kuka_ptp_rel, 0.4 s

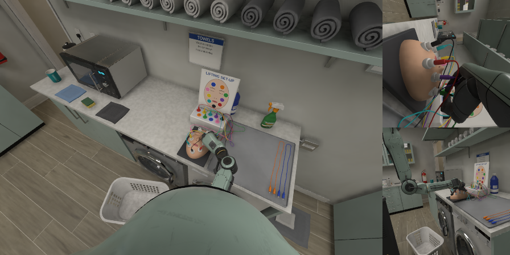R joints 21 -1 92 66 -47 -122, 650 -58 105, 78 -16 -60, 42 84 33, 0, tips 21 45 129, 24 68 132, 8 54 76, -13 52 68. Torso joints 839. Base. Camera 104 8 912, 60 7 -80, 11 -99 0

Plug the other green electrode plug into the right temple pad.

PTP_REL {A1 0.00, A2 -0.13, A3 0.18, A4 -0.04, A5 -0.02, A6 0.07}
